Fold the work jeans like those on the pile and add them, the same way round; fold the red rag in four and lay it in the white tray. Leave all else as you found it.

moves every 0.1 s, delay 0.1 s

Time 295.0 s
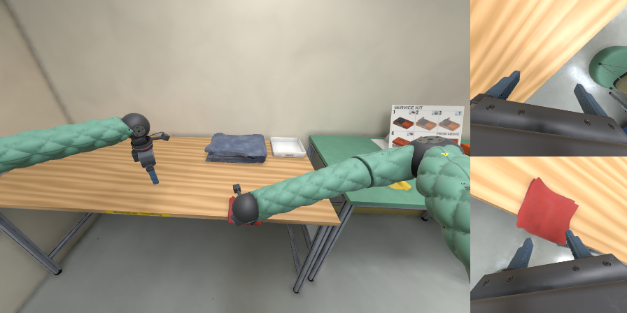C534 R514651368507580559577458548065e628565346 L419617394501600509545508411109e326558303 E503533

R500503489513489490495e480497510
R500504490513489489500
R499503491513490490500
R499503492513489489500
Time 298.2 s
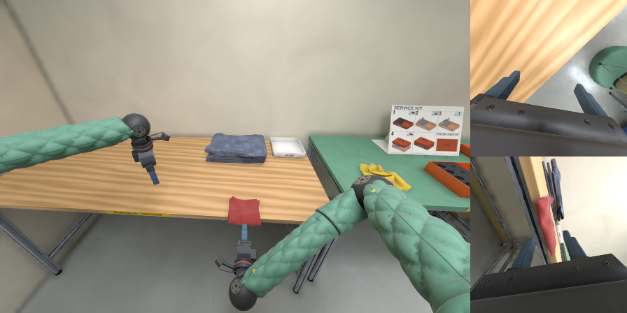C534 R512665362506504600501400504055e609600348 L419618394501600509545508411109e326559303 E503533

R501498504501500500500e506505496
R502497507e510506494
R503498511e511506493
R503499513500500500494e513508492
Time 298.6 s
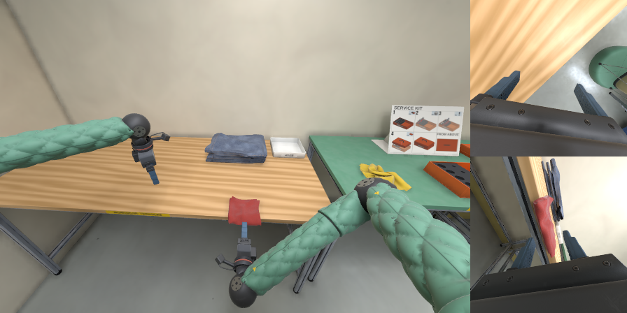C534 R512664364506503600500400503055e612602346 L419618394501600509545508411109e326559303 E503533

R501500515e514513489
R502500515500500500490e515514488
R502500515e512511490
R501499512501499500495e509509492
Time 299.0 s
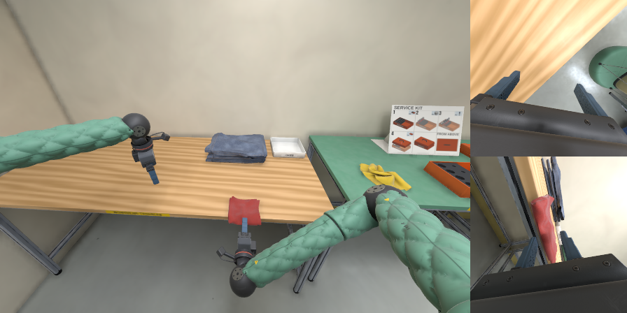C534 R512664371507504600500400504045e617606342 L419617394501600509545508411109e326558303 E503533

R501499510e508509492
R502499508500500500494e507509492
R501499505e506509493
R501499502e505508494
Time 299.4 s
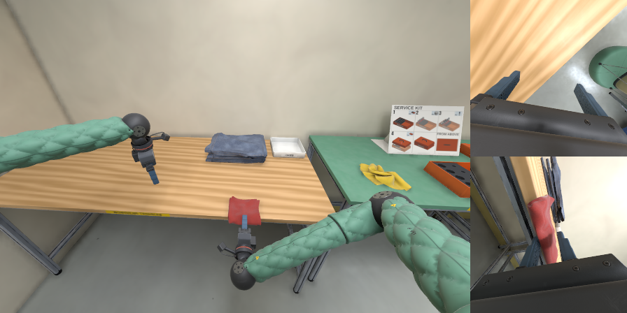C534 R513665375507503600500400503034e621609339 L419617394501600509545508411109e326559303 E503533

Re502505497
hold
hold
R501499499500500500493
